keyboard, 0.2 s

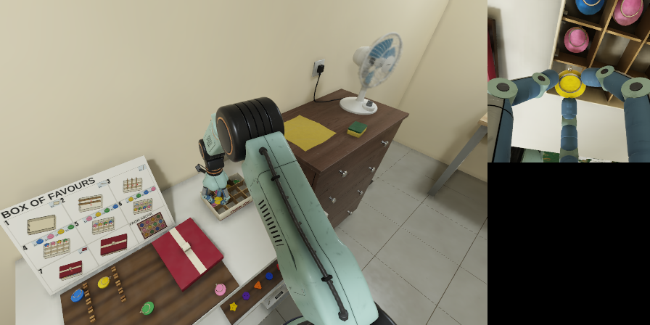R -104 698 588, 0 100 -2, 92 1 38, 29, tips 0 -21 147, 21 12 146, -20 12 147. Base. Camera 779, 0 65 76, 100 0 0

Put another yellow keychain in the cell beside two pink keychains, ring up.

> d13 f11 w36 e10 x15
